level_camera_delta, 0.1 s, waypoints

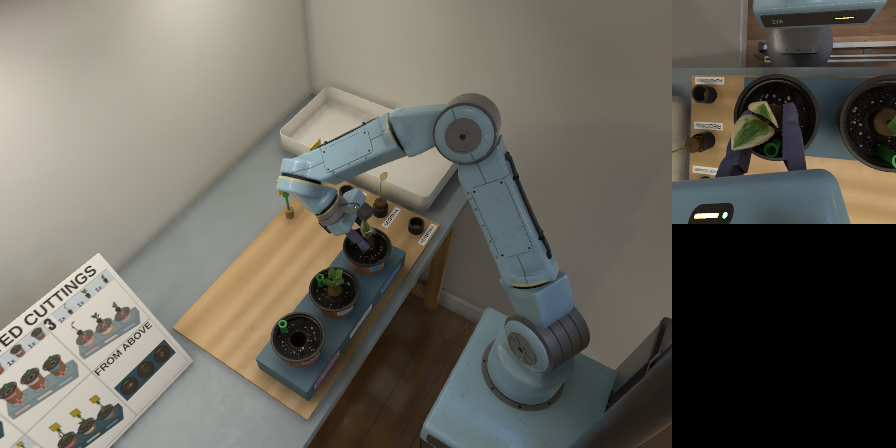R 28 856 634, 62 74 -26, -37 -2 -93, 28. Base. Camera 1797, -3 78 62, 100 4 0

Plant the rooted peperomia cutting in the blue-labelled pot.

R500519500500500502495 B500499500
